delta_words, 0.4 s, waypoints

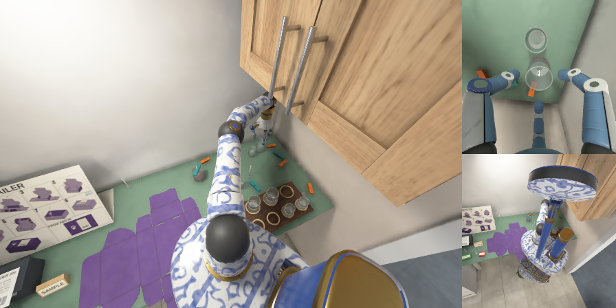R 183 705 720, 0 100 0, -4 0 100, 72, tips 0 -44 147, 38 22 147, -38 22 147. Base. Head -54 50. Camera 1592, 0 77 64, 100 0 0

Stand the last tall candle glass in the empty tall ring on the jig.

R right 2 down 39 away 1 open 1t500500500i500500500m500500500
